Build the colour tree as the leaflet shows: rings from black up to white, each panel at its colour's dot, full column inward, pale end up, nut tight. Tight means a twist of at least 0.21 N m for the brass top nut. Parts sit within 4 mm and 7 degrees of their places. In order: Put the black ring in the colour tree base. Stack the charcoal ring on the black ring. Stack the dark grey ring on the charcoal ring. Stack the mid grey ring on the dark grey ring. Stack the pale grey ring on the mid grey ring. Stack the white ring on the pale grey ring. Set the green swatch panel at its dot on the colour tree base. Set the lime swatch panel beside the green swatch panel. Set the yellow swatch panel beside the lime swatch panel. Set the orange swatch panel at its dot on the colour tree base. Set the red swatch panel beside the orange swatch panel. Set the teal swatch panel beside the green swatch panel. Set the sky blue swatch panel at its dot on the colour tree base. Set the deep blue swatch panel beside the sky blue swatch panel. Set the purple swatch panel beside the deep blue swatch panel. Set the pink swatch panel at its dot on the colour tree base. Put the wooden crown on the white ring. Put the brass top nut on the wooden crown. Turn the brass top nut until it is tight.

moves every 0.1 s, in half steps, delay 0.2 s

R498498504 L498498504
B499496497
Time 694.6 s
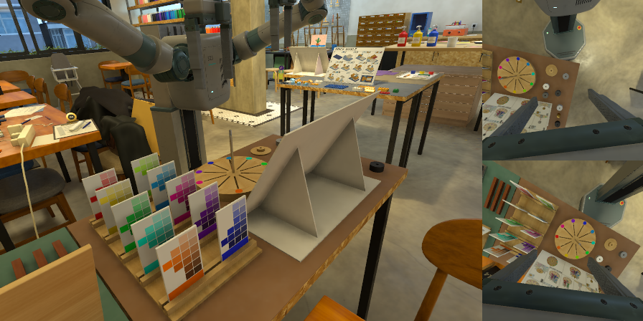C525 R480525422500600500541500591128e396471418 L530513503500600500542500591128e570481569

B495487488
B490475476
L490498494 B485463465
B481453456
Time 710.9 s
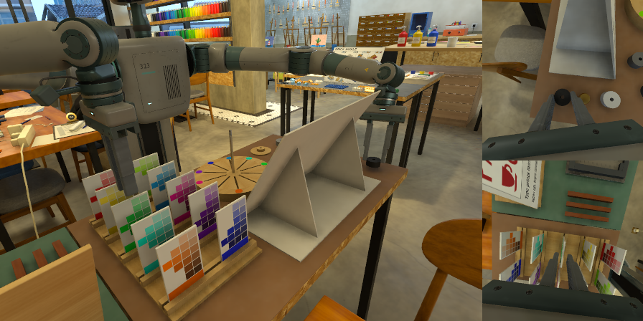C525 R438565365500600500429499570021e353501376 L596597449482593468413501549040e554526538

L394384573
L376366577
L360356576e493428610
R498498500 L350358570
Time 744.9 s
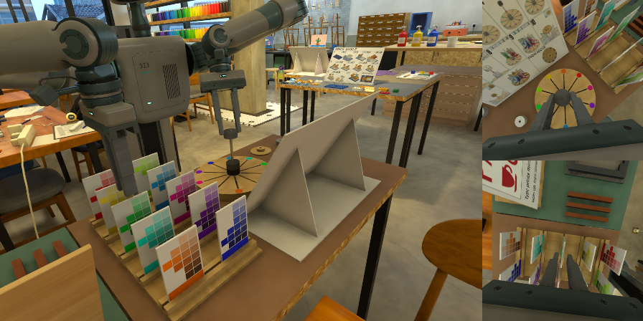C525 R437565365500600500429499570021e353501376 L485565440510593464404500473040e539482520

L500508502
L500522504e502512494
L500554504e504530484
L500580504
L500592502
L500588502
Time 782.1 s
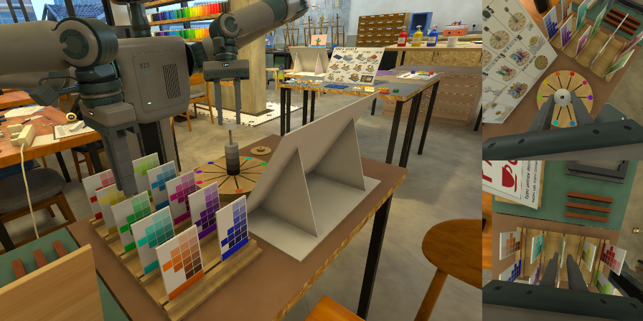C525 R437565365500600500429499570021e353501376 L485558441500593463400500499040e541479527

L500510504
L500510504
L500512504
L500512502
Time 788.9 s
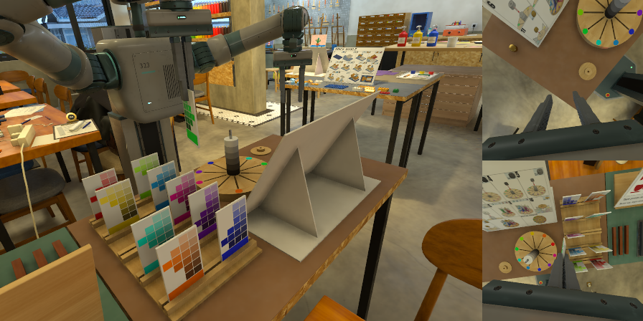C525 R468530406499600499418499443003e389482383 L540560503500600500400500499052e551490587

R602500639502368500500e632484566
R598500633502372498500
R585504618502388498500
R569514596500406498500
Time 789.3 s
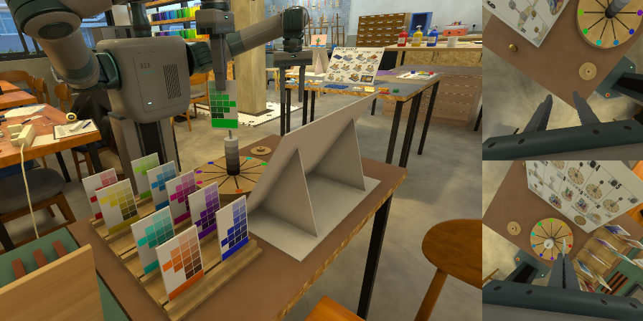C525 R485530428499600499481499402003e411480391 L540560503500600500400500499052e551490587

R548540567500432498500
R529572543500456498500
R513608522502476498500
R500632508
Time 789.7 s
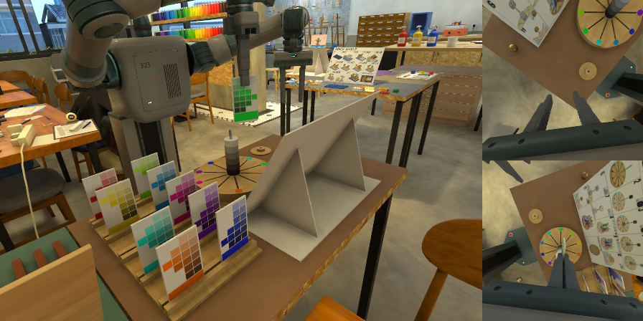C525 R498533446500600499537499407003e428482401 L540560503500600500400500499052e551490587

R492638500
R488630496500500500500
R490606498
R492580500
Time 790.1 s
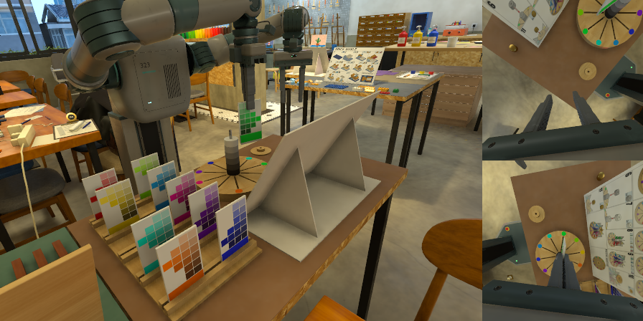C525 R500552448500600500547500412003e431494398 L540560503500600500400500499052e551490587

R496550500
R496528500
hold
R496504500
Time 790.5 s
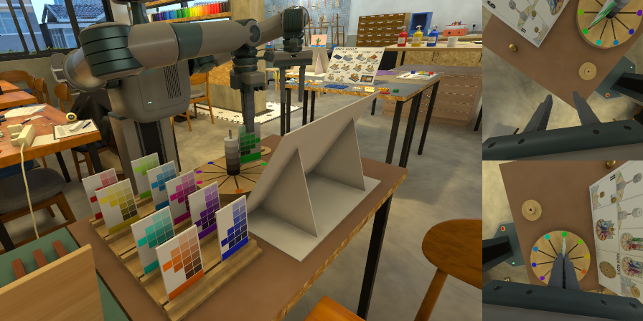C525 R499568448500600500546500411003e432503396 L540560503500600500400500499052e551490587

hold
hold
hold
hold
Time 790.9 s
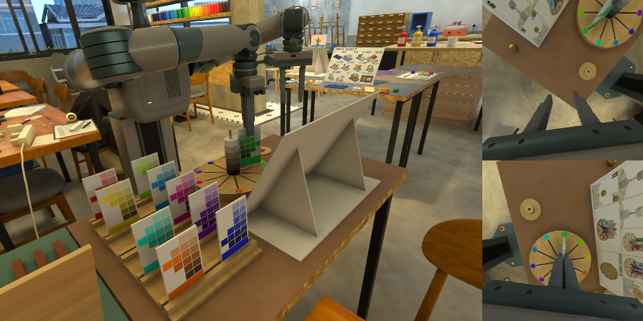C525 R499570448500600500546500411003e432504396 L540560503500600500400500499052e551490587

hold
R496496498
hold
R496498498
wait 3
R496500500
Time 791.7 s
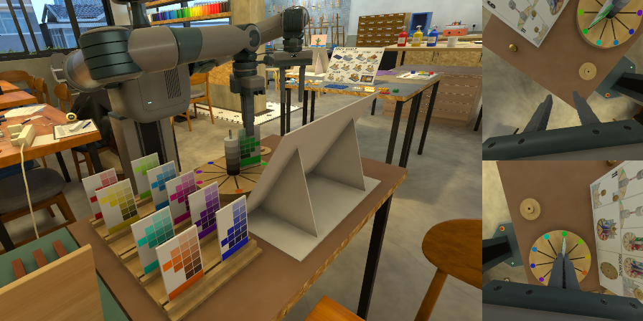C525 R499570448500600500546500411003e431504396 L540560503500600500400500499052e551490587

R496504500
R498508500
R498510500
R498510500
R498510500
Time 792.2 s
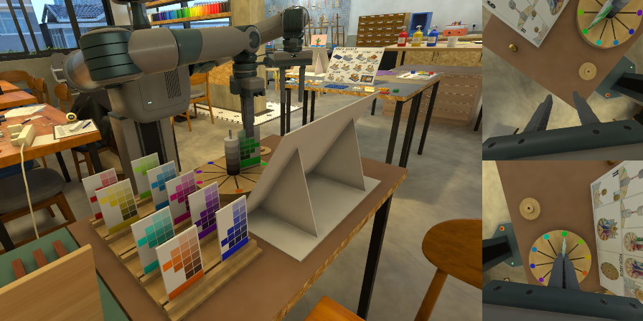C525 R499571448500600500546500411003e431505395 L540560503500600500400500499052e551490587

R498510500
R498512500
R498512500
R496512500
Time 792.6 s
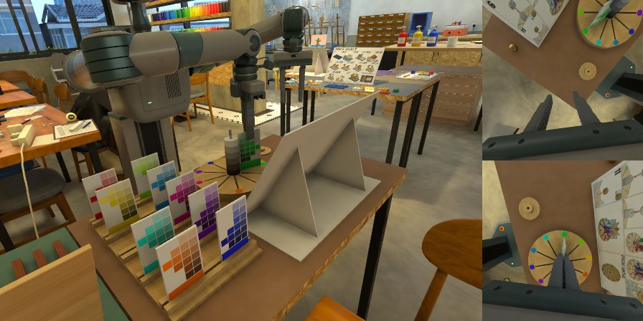C525 R499573448500600500546500411003e432506395 L540560503500600500400500499052e551490587

R496512500
hold
R496504500
hold
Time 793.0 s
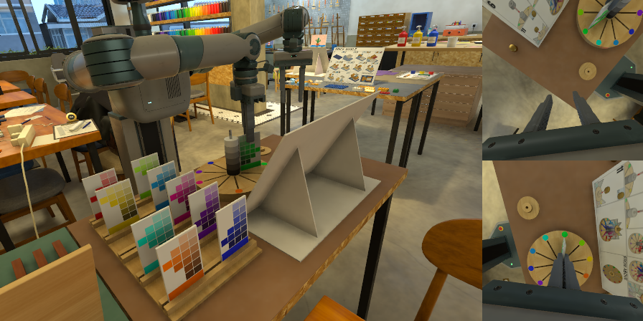C525 R499575448500600500546500411003e432507395 L540560503500600500400500499052e551490587

R498500500
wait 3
R498500500500500500515
hold
hold
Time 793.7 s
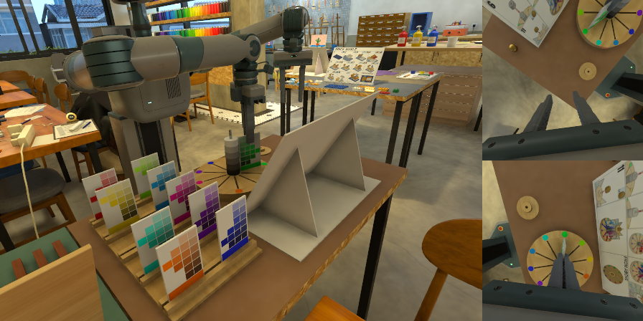C525 R499575448500600500546500411003e432508395 L540560503500600500400500499052e551490587

hold
R496496500
R496488500
R494472498e496482500
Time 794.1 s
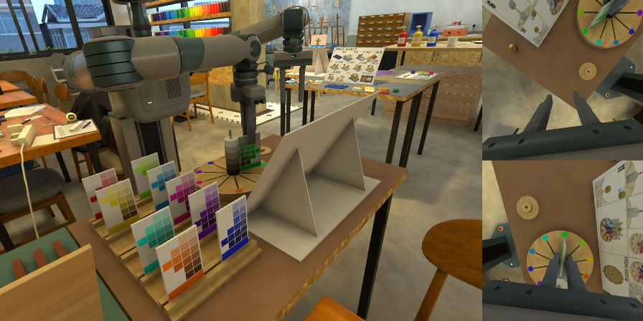C525 R499576448500600500546500411018e432508395 L540560503500600500400500499052e551490587

R486440494500498500500e488462498
R470410487500496500500e472446491
R439392474500492498500e445442476
R407394461500488500503e415444458
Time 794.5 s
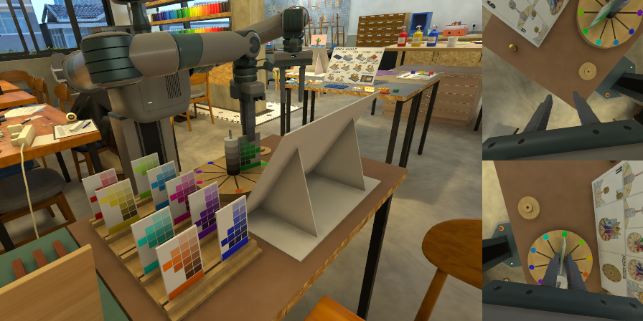C525 R498572447500600500547500412018e431505395 L540560503500600500400500499052e551490587

R372422445500484500500
R350450434500482500500
R336478428500480502500
R332492427500480502500
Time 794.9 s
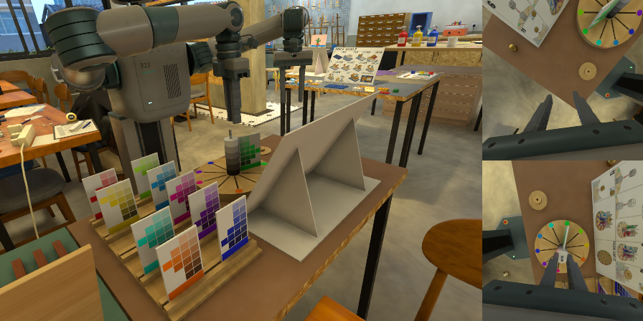C525 R486556442501600500552499414021e419496389 L540560503500600500400500499052e551490587

R330498427500478504500
R332500427500480502500e321522459
R338500430500480502500
R352502438500482502500
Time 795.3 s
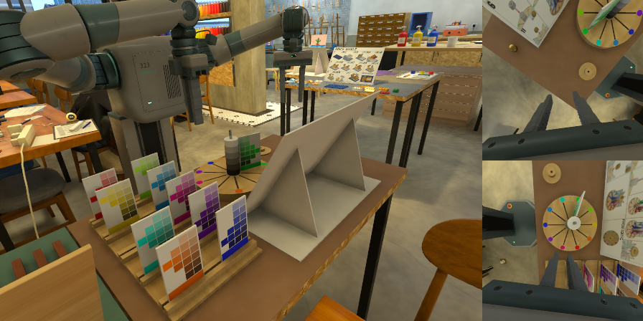C525 R459553430502600499561499421021e392497379 L540560503500600500400500499052e551490588

R379518449500486504500
R409536462500490504500
R443554478500492504500
R470562487
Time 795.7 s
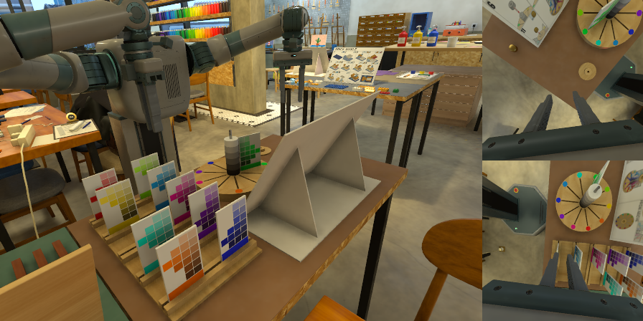C525 R435553419502600500569498428021e364502375 L540560503500600500400500499052e551490588

R486552496
R494536500500500500500
R496518502
hold
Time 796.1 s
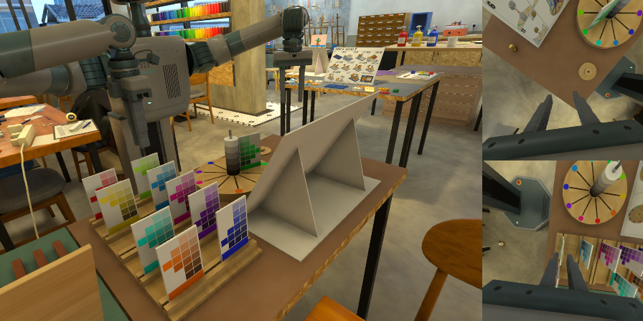C525 R428563416500600500572500430021e356509374 L540560503500600500400500499052e551490587

hold
hold
hold
hold
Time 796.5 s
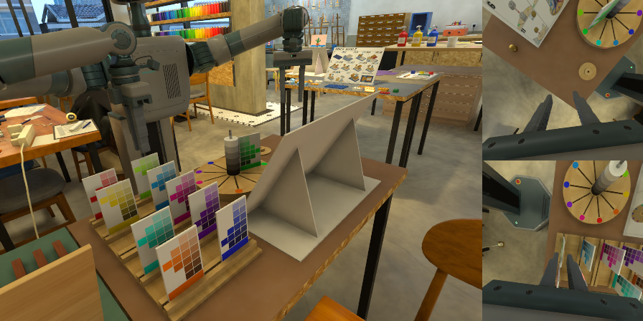C525 R428565416500600500571500430021e355510374 L540560503500600500400500499052e551490587

hold
R500498502
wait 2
R498510502
R496520500
R496534500e494516498
R498542500e496518498
R498542502
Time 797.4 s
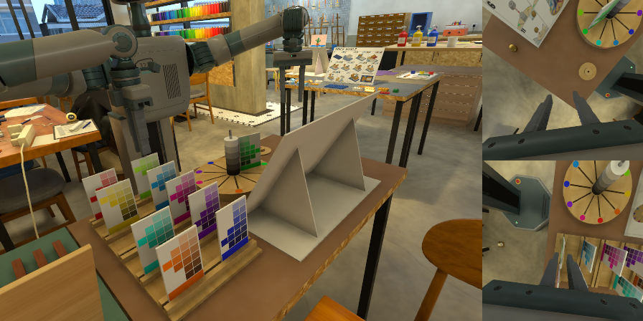C525 R428567416500600500571500430021e355511374 L540560503500600500400500499052e551490587

R498538502
R498528502
R498518500
hold
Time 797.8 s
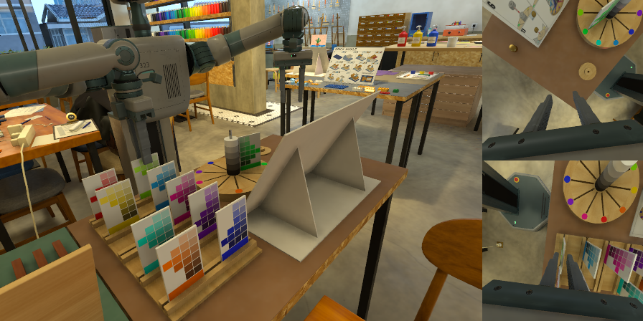C525 R428574416500600500571500430021e355514374 L540560503500600500400500499052e551490587

hold
R500500502
R500500502500500500479
hold
hold
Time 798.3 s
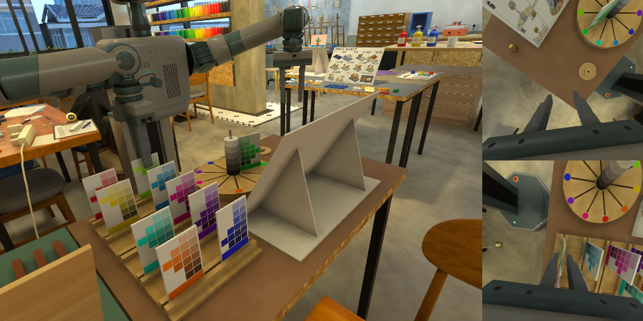C525 R428576416500600500571500430021e354515374 L540560503500600500400500499052e551490587

hold
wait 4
R498490502
R498478502
R500446502500498500500
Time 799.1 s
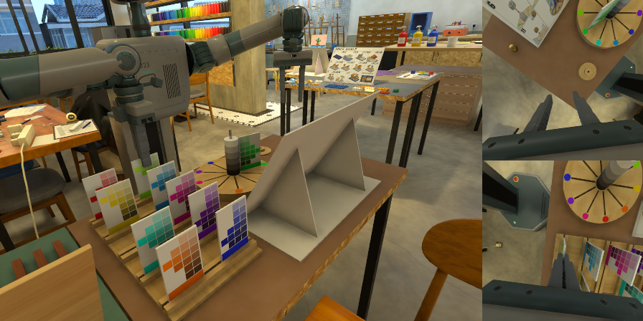C525 R428576416500600500571500430003e354515374 L540560503500600500400500499052e551490587

R506414504500494500500
R522380507500480500500e534436503
R544358515500460500500e564422506
R575346526500432500500e606416511
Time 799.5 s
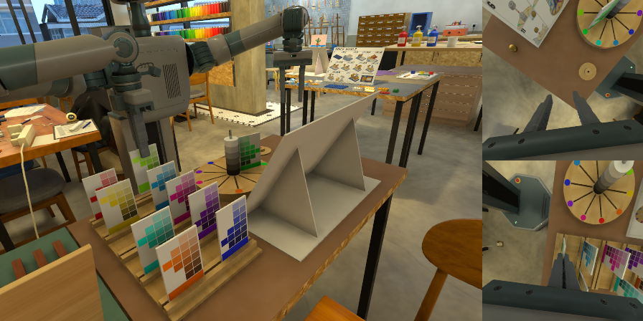C525 R428567416501600500573500431003e355512374 L540560503500600500400500499052e551490587

R603346535500408500500e629400520
R625364543500390500500e643392534
R639388546500378500500e645396544
R645428548498372498500e643418550
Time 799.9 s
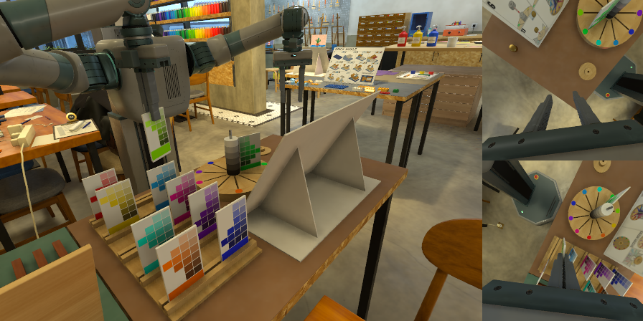C525 R441542420500600501593500464003e369498375 L540560503500600500400500499052e551490587

R647458548500370498500e647456550
R649482548500368498500e651492548
R651494546500368498500e653510552
R649500544500372498500e636490562
